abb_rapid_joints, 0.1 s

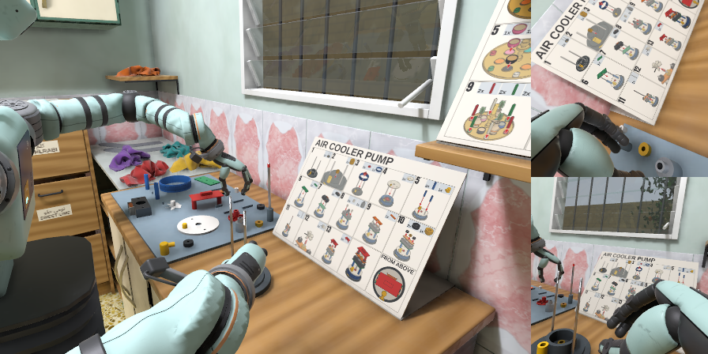R joints -19 64 26 117 141 -54 -3, 380 -344 163, 13 74 -66, 90 19 39, 12, tips 13 27 104, 18 52 106, 4 52 105. L joints 92 47 -80 102 78 -76 86, 551 49 130, 3 4 -100, -95 32 -1, 31, tips 13 -17 104, 18 -60 105, 4 -62 105. Torso joints 247. Base. Camera 203 -765 464, 45 83 -32, 88 -48 -1
T_ROB_R: MoveAbsJ [-18.5,64.3,25.6,116.6,140.7,-53.8,-3.1], vmax, fine, tool0;
T_ROB_R: g_MoveTo 12.1;
T_ROB_R: Set_thumb [12.6,27.0,104.5];
T_ROB_R: Set_index [17.6,51.7,105.6];
T_ROB_R: Set_middle [3.6,51.6,105.3];
T_ROB_L: MoveAbsJ [91.5,46.9,-79.5,101.8,78.2,-76.4,85.9], vmax, fine, tool0;
T_ROB_L: g_MoveTo 30.9;
T_ROB_L: Set_thumb [13.1,-17.3,104.4];
T_ROB_L: Set_index [17.7,-59.9,105.1];
T_ROB_L: Set_middle [3.6,-61.8,105.0];
Set_torso [246.9];
Set_base [0.0,0.0,0.0];

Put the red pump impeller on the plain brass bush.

T_ROB_R: g_MoveTo 11.9;
T_ROB_R: Set_thumb [12.2,26.8,104.1];
T_ROB_R: Set_index [17.6,51.1,105.4];
T_ROB_R: Set_middle [3.6,51.8,105.3];
T_ROB_L: MoveAbsJ [87.3,51.5,-78.9,99.9,76.5,-70.4,76.5], vmax, fine, tool0;
T_ROB_L: g_MoveTo 28.6;
T_ROB_L: Set_thumb [12.1,-17.3,104.4];
T_ROB_L: Set_index [17.7,-60.9,105.1];
T_ROB_L: Set_middle [3.6,-61.2,104.5];
Set_base [0.1,-0.1,0.0];
